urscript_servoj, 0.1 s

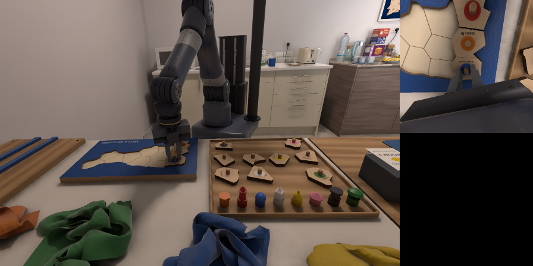R joints -7 38 88 -3 60 145, 496 41 842, -8 -5 -100, -68 73 2, 22. Torso joints 421. Base. Camera 944 394 1170, -80 -45 -40, -47 88 -4
servoj([-0.1140, 0.6565, 1.5281, -0.0481, 1.0393, 2.5282])
rq_move(205)
set_torso([0.421])
set_base([0.000, 0.000, 0.0000])

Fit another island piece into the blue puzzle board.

servoj([-0.1164, 0.6453, 1.5233, -0.0479, 1.0562, 2.5298])
rq_move(184)
